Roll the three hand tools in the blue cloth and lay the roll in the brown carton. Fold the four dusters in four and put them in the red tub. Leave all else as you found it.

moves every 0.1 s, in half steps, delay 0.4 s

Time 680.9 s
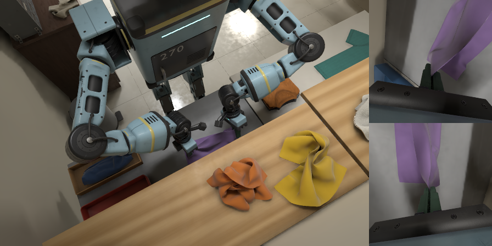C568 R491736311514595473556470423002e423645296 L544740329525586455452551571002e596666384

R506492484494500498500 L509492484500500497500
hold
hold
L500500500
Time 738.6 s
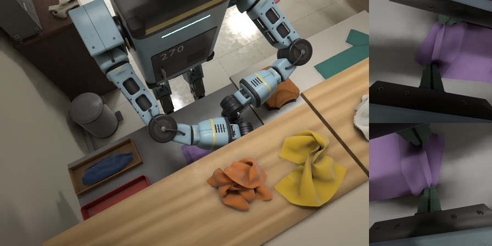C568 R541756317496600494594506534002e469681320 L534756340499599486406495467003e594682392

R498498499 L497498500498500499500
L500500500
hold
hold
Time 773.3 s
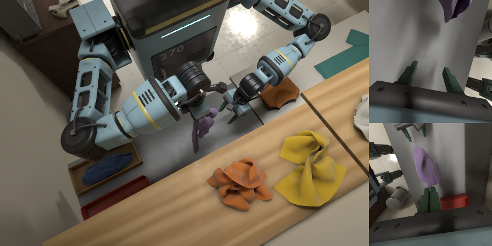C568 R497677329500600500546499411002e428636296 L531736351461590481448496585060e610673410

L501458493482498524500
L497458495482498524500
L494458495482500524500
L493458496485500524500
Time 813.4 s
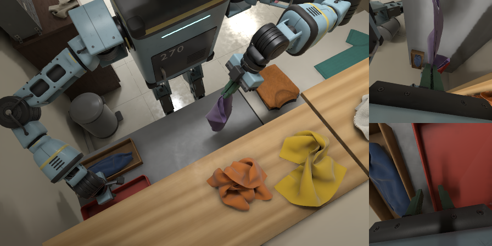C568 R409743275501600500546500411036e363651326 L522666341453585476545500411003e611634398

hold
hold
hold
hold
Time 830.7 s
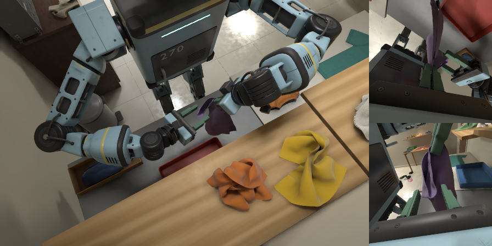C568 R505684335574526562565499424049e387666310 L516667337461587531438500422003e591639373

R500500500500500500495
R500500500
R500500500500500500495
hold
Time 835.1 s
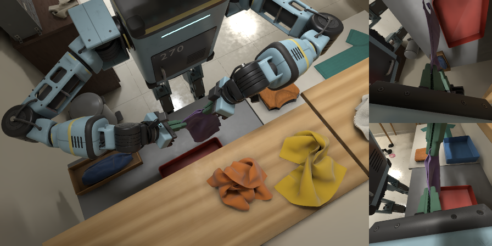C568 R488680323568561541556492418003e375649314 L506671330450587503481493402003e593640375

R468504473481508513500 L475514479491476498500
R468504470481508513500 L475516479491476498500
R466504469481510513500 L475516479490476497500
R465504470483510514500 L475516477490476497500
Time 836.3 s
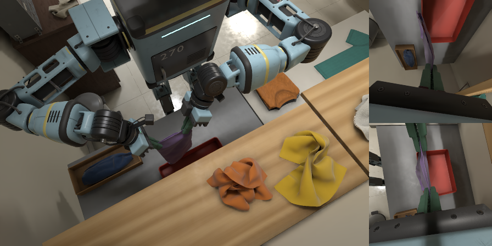C568 R467683304549587497545473415003e365642323 L487681315461583460535473410003e581636367

L509502502
hold
hold
hold
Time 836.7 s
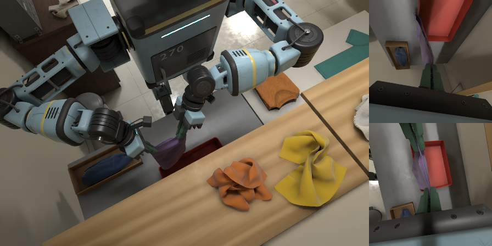C568 R463684301545589490543469415003e364642324 L484683312466581453543469415003e576637363

hold
hold
hold
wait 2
R506480487493500499500 L512486486499498492500
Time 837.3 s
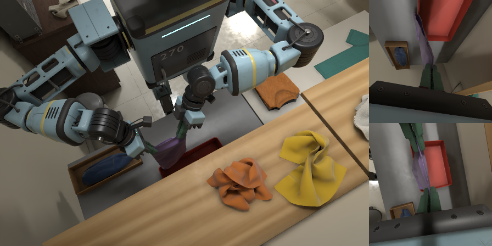C568 R463684301544589490543469415003e364642324 L484683312466581453543469415003e576637363

R515464476488500495500 L516474472495498488500
R519474469487500494500e509490489 L520480464490498487500e488470498
R520494467487500494500 L521498463489498488500
R519510469485500493500 L519512469488498490500
R514524478488500493500 L515522476488498493500
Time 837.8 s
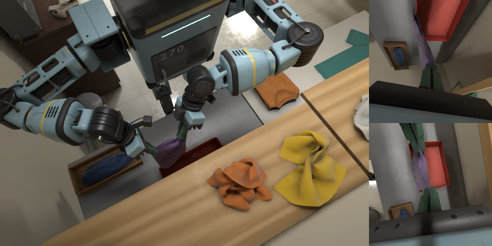C568 R464683300545589489543467416003e364642324 L484682311467581452542467416003e575636363

R506530490491500495500 L507530488490500494500
R500536497493500496500 L501538498493500496500
R499544502493500496500 L499544504494500498500
R499546504 L498546506494500498500
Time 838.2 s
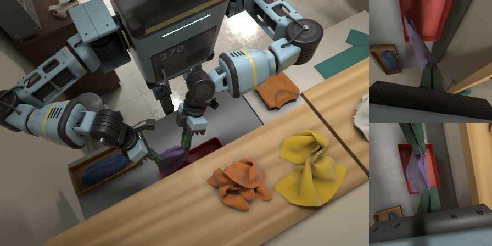C568 R468681293549584479541456420003e366641322 L488681303475579444540456420003e574632363

R497530503498500499500 L499530504
R499510502498500499500
hold
hold
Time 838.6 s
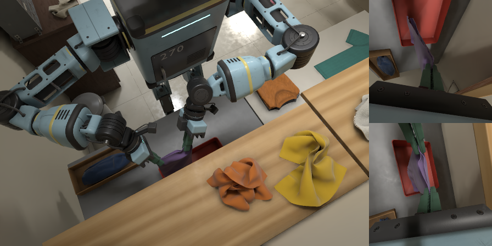C568 R469690292552582474540451423003e365644323 L489690303477576440539450422003e573637362

hold
hold
hold
hold
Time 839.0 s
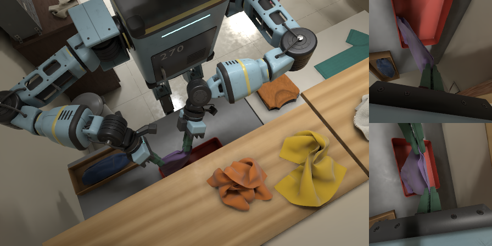C568 R468692292552581474540450423003e364644324 L488692303477576439539450423003e573640362

hold
hold
L500500500501500498500
hold
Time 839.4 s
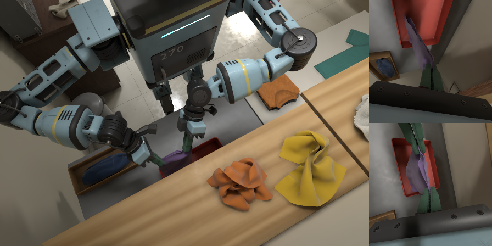C568 R468692292552581474540450423003e364644324 L489692303477576439539450423003e573640362

hold
hold
hold
hold
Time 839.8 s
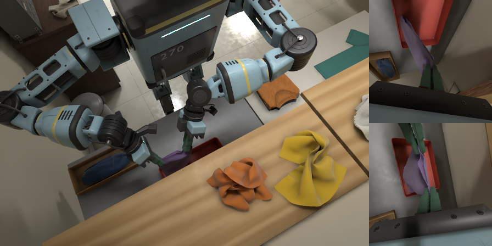C568 R468692292552581474540450423003e364644324 L489692303478576439539450423003e573640362

hold
hold
hold
hold
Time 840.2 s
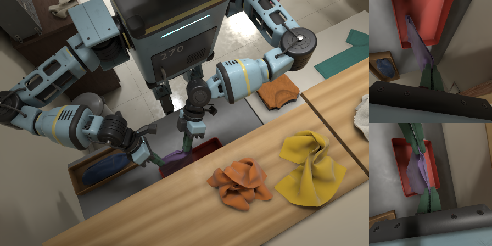C568 R468692292552581474540450423003e364644324 L489692303478576440539450423003e573640362

hold
hold
hold
hold
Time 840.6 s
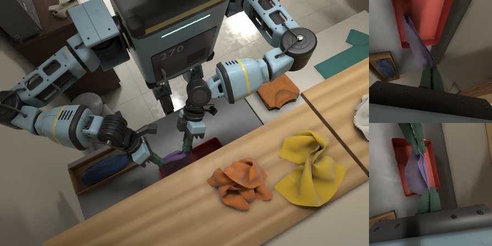C568 R468692292552581474540450423003e364644324 L488692303478576440539450423003e573640362

hold
hold
R501516498498500499500 L503516497498500499500
R501532496494500498500 L502532494494500498500
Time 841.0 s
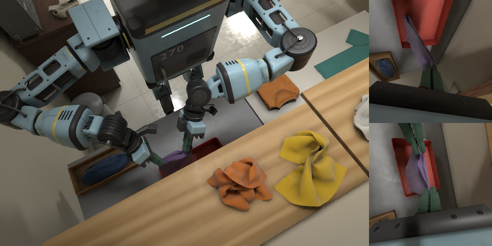C568 R468692292552581474540450423003e364644324 L488692303478576440539450423003e573640362

R504536493494500498500 L505538491494500498500
R505532488494500498500 L506534490494500498500e496516499
R509530484493500496500 L509532484493500496500
R510530479493500496500 L510530479493500496500
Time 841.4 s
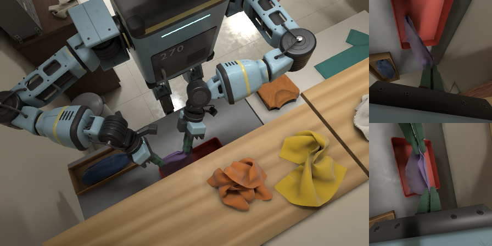C568 R469695292553581473539449424003e364645324 L489695303478576439538449423003e573640362

R511530478494500498500 L512530479495498496500
R512528476494500498500 L512528476494500498500
R512528476494500498500 L512528476494500498500
R512528476495500496500 L514528478494500498500
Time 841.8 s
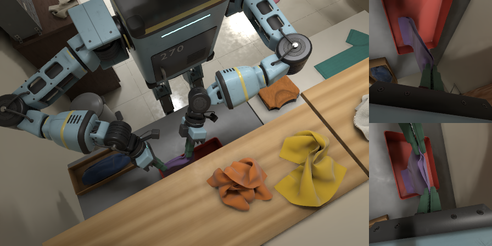C568 R470702289555578469538444426003e365647323 L490702299480573435537444426003e572645362

R512526476494500495500 L511528478494500498500
R511526478494500498500 L512526476495500496500
R511526478494502498500 L512526476495500496500
R512528476494502498500 L512526476494500498500
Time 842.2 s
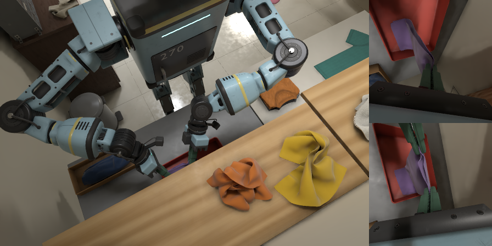C568 R473709284556576466537441429003e368650321 L493709294481571432536441428003e571649362

R512528476496500499500 L512528476494500498500
R512526476497500497500 L511528478
R511526475497500497500e517508489 L511528478498500499500e493512499
R511526475 L511528478498500499500e491512498
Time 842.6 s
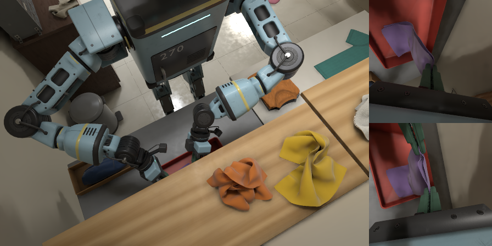C568 R476714279558573463535437431003e371654318 L496715289483569429535437430003e570654362

R512526476 L512526476497500500500e493514499
R512528479498500499500 L514526478
R511528478 L514528478498500499500
R511528478497500500500 L511528478497500497500
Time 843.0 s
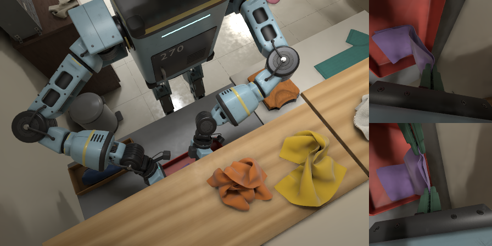C568 R478721273559571461535435433003e375657316 L498721284484567428534435432003e569658362

R511526475497500500500 L509526476
R511524478498500499500 L511524478
R507516488 L507516488
hold
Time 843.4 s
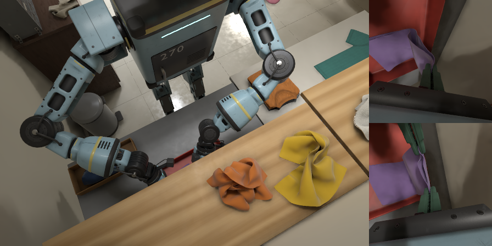C568 R481727268559570461534434433003e379660313 L501727278484566427534434433003e567661362

hold
hold
hold
R498500499
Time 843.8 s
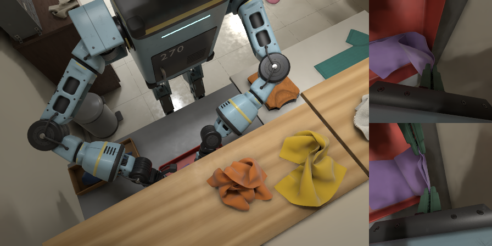C568 R483731264559570460534433434003e383663312 L503731275484566426533433433003e564664362

hold
hold
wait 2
R493504515 L493504515
R484508528502500501500 L483508530502500501500
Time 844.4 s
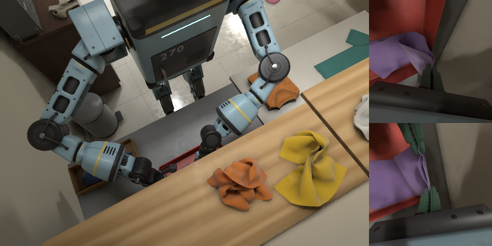C568 R483731264559570460534433434003e383663312 L503731275484566426533433433003e564664362

R480510533503500503500 L479510534503500503500
R481512531504500501500 L480512533504500501500
R484516528506500502500 L483516533506500502500e499504502
R482520527507500504500 L481520531507500504500
R484522528507500504500 L483522530507500504500
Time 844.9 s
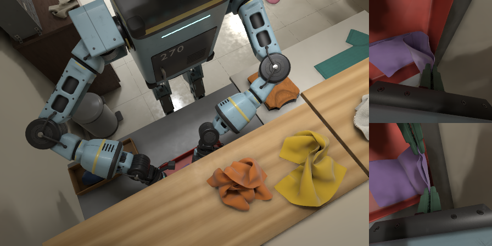C568 R480732268559571461534434433003e381663313 L500732279484566427534434433003e565665363

R484526528509500505500 L481528531509500505500
R485528524509500505500 L484528528509500505500
R488530521507500504500 L487530525509498502500
R487532518507500504500 L488532524510498501500
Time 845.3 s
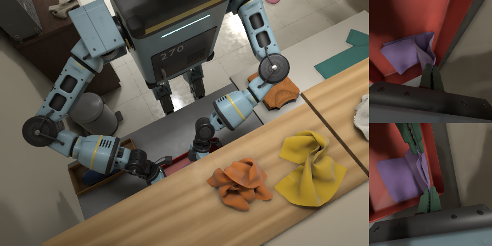C568 R477736275557574464536438430003e378663315 L496736286482569430535438430003e565667363

R487534518509500505500 L488534521511498499500
R489536517509500505500 L489536519511496499500
R490536515509500505500 L487536518510496501500
R494522508 L494522510507498501500
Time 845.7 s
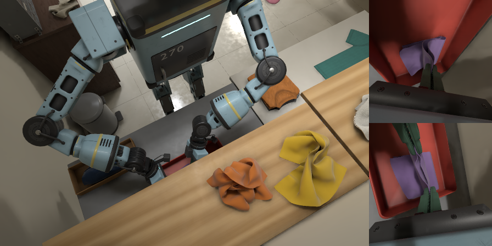C568 R474742280555577469538443427003e377664316 L493743292481573435537444426003e564671364

hold
R500500500
hold
hold
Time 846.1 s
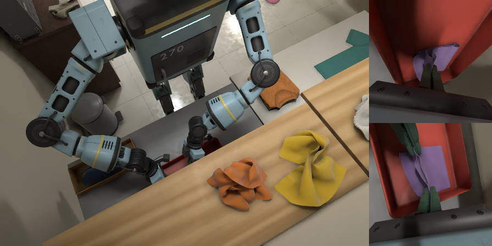C568 R471750284552581474539450423003e378666316 L490750296482578440539450423003e560675365

R497506503 L500506503500500497500
R498512506498500499500 L499512507e493502499
R496514507 L497516510500498497500e492506501
R496514507497500500500 L498512509498498496500e493508502
L498508506e496508502
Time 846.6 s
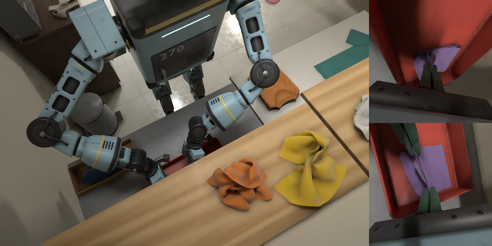C568 R471750284552581474539450423003e378666316 L490750296482578440539450423003e560675365

Le500502500
hold
hold
R498500499500500500523 L500500500500500500523
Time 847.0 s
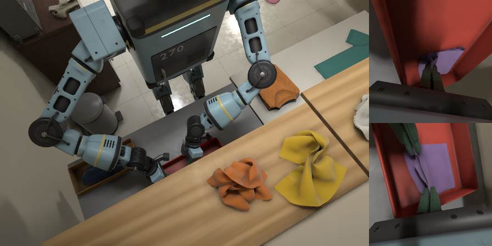C568 R471753285553580473539448424003e378668317 L489753298485578440538448423003e558676365

hold
hold
hold
hold
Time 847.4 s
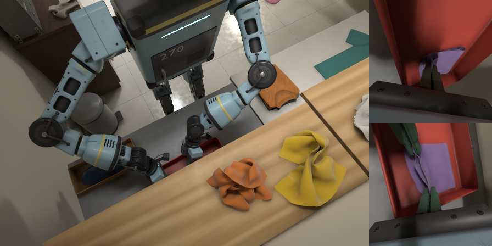C568 R471753285553580473539448424003e378668317 L489753298485578440538448423003e558677365

L500500500
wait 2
R496490505 L502488510
R489480507 L503476518
R485474508 L502472520
R485474511 L502474520
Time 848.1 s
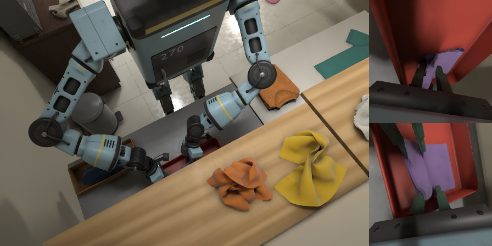C568 R471753285553580473539448424026e378668317 L489753298485578440538448423026e558677365

R485474508 L505474519
R485474508 L505474519
R487474510 L505474519
R485474508 L505474519e517482499
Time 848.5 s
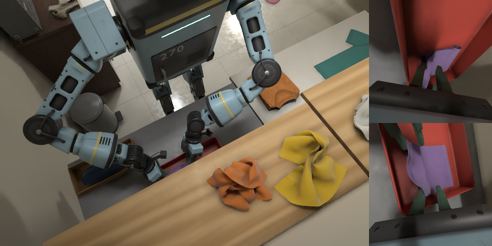C568 R469750286553580473539448424026e375666318 L490749301485578439538448423026e561675365

R482474509 L506472521e517480499
R483474511 L506472521e517484501
R483472511 L506474521e516486503
R484474510 L505476519e514486502
